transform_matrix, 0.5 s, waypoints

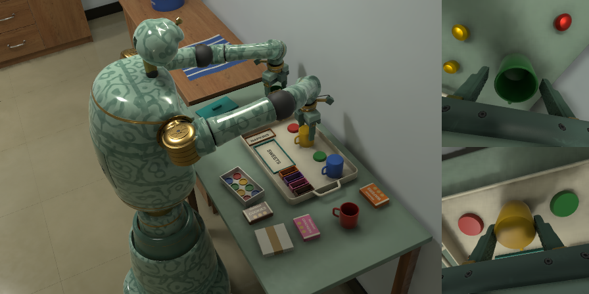R 597 -85 859, 0 0 -100, -1 -100 0, 60. L 628 202 853, 0 0 -100, 96 29 0, 84. Base. Camera -180 -1286 2110, 25 70 -67, 90 -42 -10
right matrix: 1.000 -0.011 -0.004 0.597 -0.011 -1.000 0.000 -0.085 -0.004 0.000 -1.000 0.859; gripper: 0.060
left matrix: -0.291 0.957 0.003 0.628 0.957 0.291 0.000 0.202 -0.001 0.003 -1.000 0.853; gripper: 0.084
base: 0.000 0.000 0.000

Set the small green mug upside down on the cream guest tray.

right matrix: 1.000 -0.011 -0.005 0.596 -0.011 -1.000 0.002 -0.084 -0.005 -0.002 -1.000 0.858; gripper: 0.052
left matrix: -0.291 0.957 0.004 0.628 0.957 0.291 0.000 0.202 -0.001 0.004 -1.000 0.853; gripper: 0.053
